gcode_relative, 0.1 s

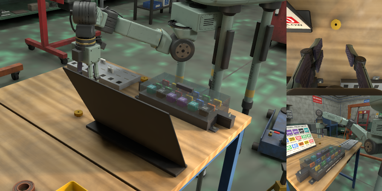R 742 186 969, 0 0 -100, 39 -92 0, 48. Base. Camera 1104 1175 1487, -45 -76 -47, -87 49 5

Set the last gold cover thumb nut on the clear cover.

G91 G1 X9.6 Y2.4 Z-13.8 A-0.2 B0.1 C2.6 S48.1
